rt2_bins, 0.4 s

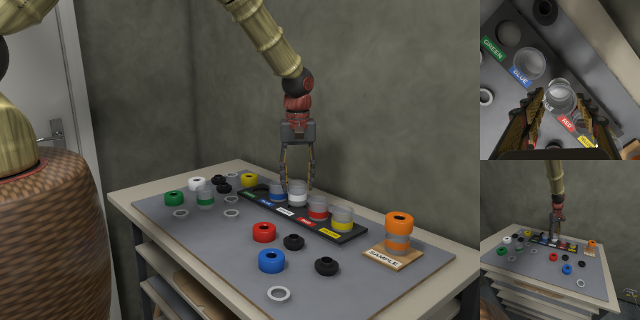R 736 -45 952, 1 -1 -100, 76 -65 1, 56. Base. Camera -14 -751 1360, 58 75 -31, 78 -62 -3

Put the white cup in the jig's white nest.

0 129 129 116 128 128 128 154 128 128 128
